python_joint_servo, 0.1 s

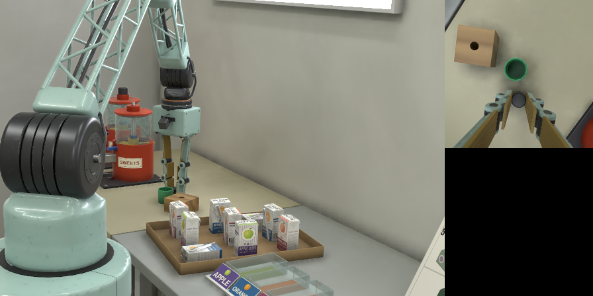R joints -16 51 89 0 39 24, 866 234 33, 0 0 -100, 14 99 0, 30. Torso joints 157. Base. Camera -869 -736 625, 88 41 -23, 43 -90 3
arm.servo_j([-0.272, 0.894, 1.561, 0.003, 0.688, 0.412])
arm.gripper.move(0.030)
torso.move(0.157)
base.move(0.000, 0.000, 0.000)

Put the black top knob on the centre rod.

arm.servo_j([-0.276, 0.858, 1.547, 0.002, 0.737, 0.373])
arm.gripper.move(0.000)
